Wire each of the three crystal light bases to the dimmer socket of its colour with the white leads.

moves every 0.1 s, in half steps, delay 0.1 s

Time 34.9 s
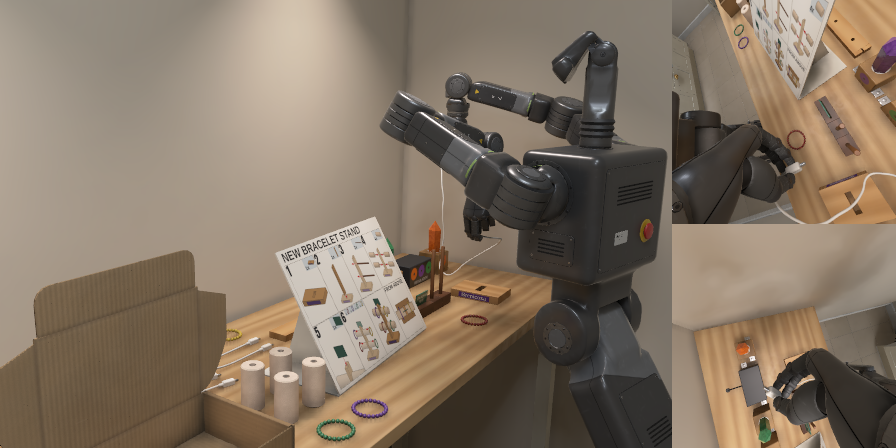C513 R582561741442581505581558505004t514536624i525557626m506554625r490543556l478541551e659526705 L592598670526588540540452578006t515465624i525444625m506444625r490457556l478458551e538522622

B511501488
hold
R501494490
hold
hold
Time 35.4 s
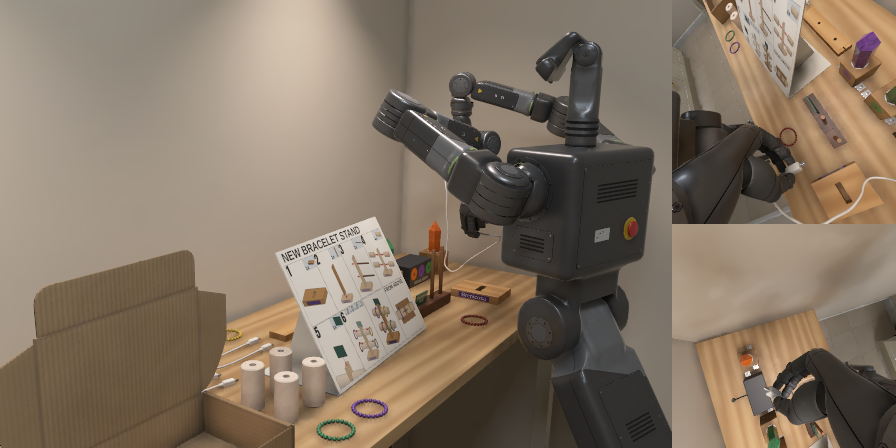C513 R585560744441581508581559503004t514536624i525557626m506554625r490543556l478541551e659526706 L593597673527588540543452577006t515465624i525444625m506444625r490457556l478458551e537522625

hold
hold
hold
hold
hold
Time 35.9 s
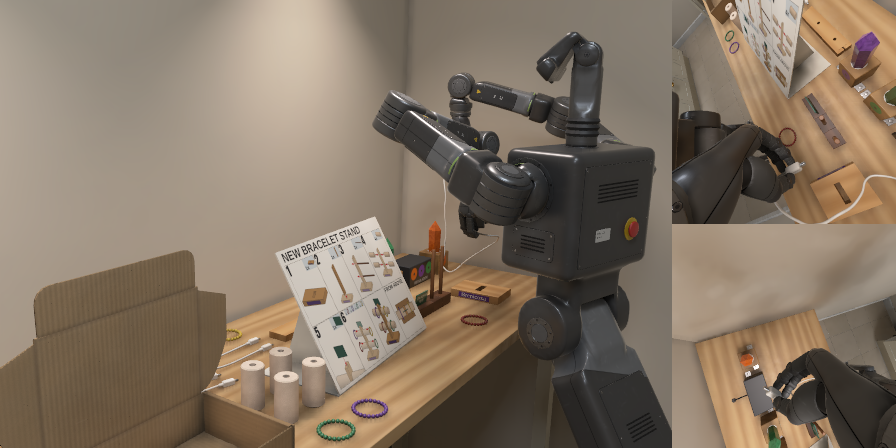C513 R585561745442581507581558502004t514536624i525557626m506554625r490543556l478541551e658526706 L592598674527588540543452577006t515465624i525444625m506444625r490457556l478458551e537522625

hold
hold
hold
hold
hold
